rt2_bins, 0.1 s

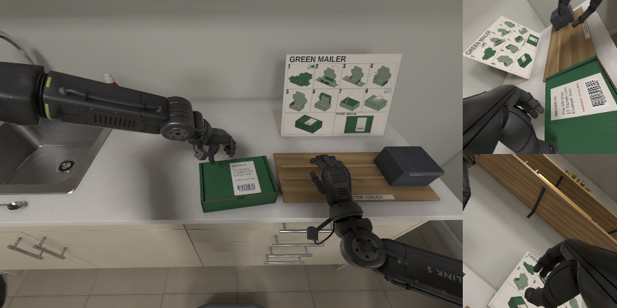R 445 -220 1046, 88 10 -47, 46 5 88, 24, tips 13 21 104, 17 57 105, 4 58 105, -10 58 102, -23 60 92. L 499 26 1027, 0 1 -100, -60 80 1, 45, tips 12 -11 104, 17 -68 106, 3 -69 106, -10 -68 102, -23 -70 92. Base. Head 0 48. Camera 133 -2 1448, 67 0 -74, 0 -100 0

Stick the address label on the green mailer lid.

0 128 128 128 128 128 128 179 128 128 128 128 128 128 128 128 128 128 128 128 128 128 128 121 145 134 124 125 131 115 128 128 128 128 128 128 128 128 128 128 128 128 128 128 128 128 128 128 128 128
